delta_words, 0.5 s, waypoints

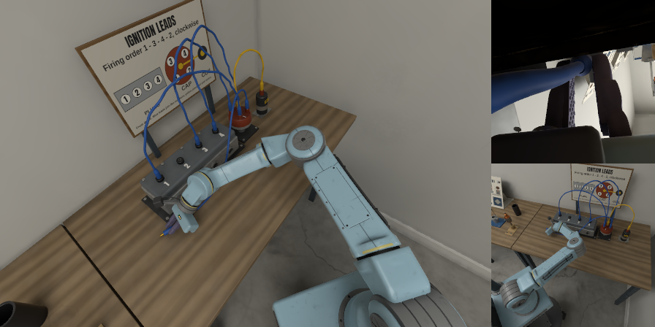R -295 695 289, -66 60 -45, 57 0 -82, 15. Base. Camera 711, -5 79 61, 100 6 0

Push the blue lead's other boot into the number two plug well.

R right 25 up 91 away 30 tipaway 25 ccw 20 tipright 1 close 15 B500500500
